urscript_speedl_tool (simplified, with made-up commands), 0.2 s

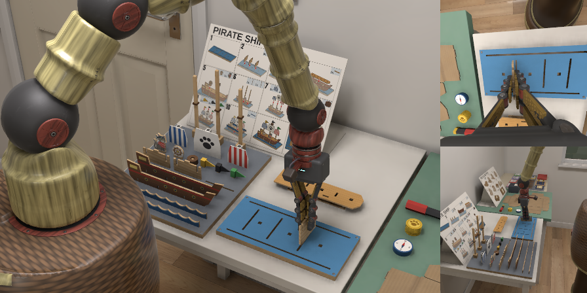R 183 1151 1267, 5 99 -16, -86 12 50, 3. Base. Camera 1207, -1 59 81, 100 2 0

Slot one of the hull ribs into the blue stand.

speedl(in_tool([-0.001, 0.003, 0.018, 0.00, 0.00, 0.00]), a=5)
rq_move(255)
set_base([0.000, 0.000, 0.00])
